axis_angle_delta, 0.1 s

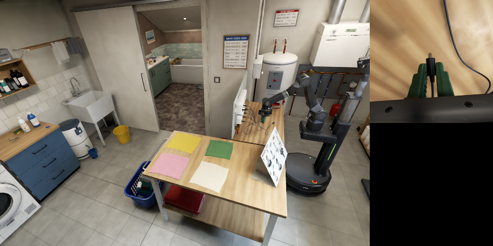R 564 154 83, -1 26 -97, -84 53 15, 13. Base. Camera 601 1948 1252, 37 -74 -56, -92 -39 -9

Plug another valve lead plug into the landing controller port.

position: -1.2 -2.6 4.3; rotation: -0.35 0.08 0.93 17.9; gripper: 0.0
